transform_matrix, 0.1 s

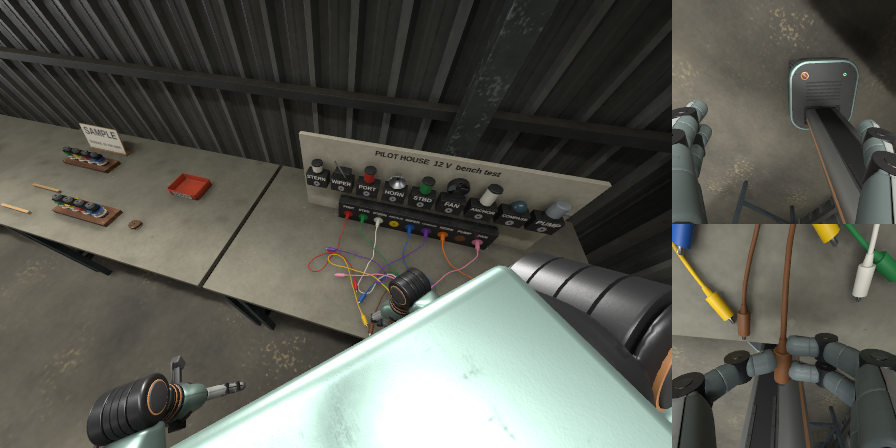R 187 -248 70, -11 7 -99, -54 -84 0, 6, tips 0 -13 129, 12 9 131, -12 10 131. L 231 247 132, 0 -1 -100, -9 -100 1, 126, tips 0 75 145, 12 -74 147, -12 -74 147. Base. Head -26 53. Camera 117 -32 799, 54 -26 -80, -44 -90 0
right matrix: 0.835 -0.538 -0.115 0.187 -0.533 -0.843 0.072 -0.248 -0.136 0.001 -0.991 0.070; gripper: 0.006; thumb: 0.000 -0.013 0.129; index: 0.012 0.009 0.131; middle: -0.012 0.010 0.131
left matrix: 0.996 -0.087 -0.003 0.231 -0.087 -0.996 -0.013 0.247 -0.002 0.014 -1.000 0.132; gripper: 0.126; thumb: 0.000 0.075 0.145; index: 0.012 -0.074 0.147; middle: -0.012 -0.074 0.147
base: 0.000 0.000 0.000
head: -0.451 0.931

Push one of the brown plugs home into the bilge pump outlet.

right matrix: 0.871 -0.478 -0.113 0.180 -0.472 -0.878 0.080 -0.242 -0.137 -0.017 -0.990 0.071; gripper: 0.000; thumb: 0.000 0.011 0.110; index: 0.012 -0.013 0.116; middle: -0.012 -0.011 0.116
left matrix: 0.996 -0.087 -0.004 0.231 -0.087 -0.996 -0.014 0.247 -0.003 0.014 -1.000 0.132
